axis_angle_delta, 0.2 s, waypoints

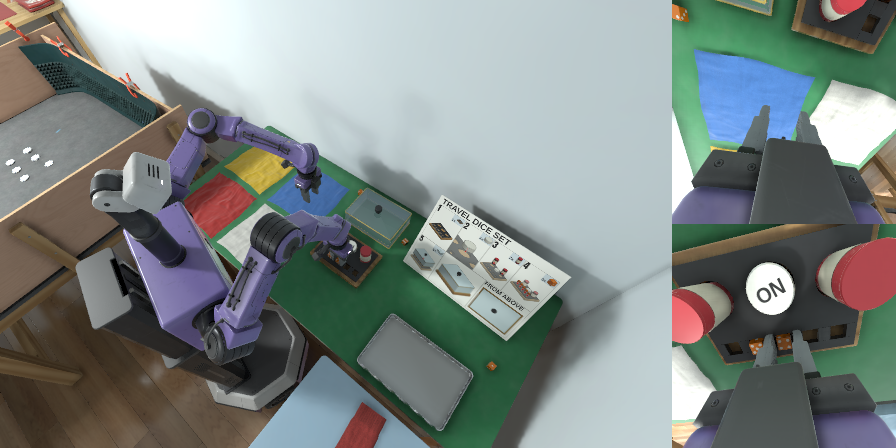R 480 -107 41, 0 0 -100, 27 -96 0, 26. L 525 136 135, -1 0 -100, -95 -32 1, 40. Base. Camera 198 -580 1146, 28 46 -84, 82 -57 -4

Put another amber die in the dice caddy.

right position: 0.0 0.0 0.6; gripper: 3.3
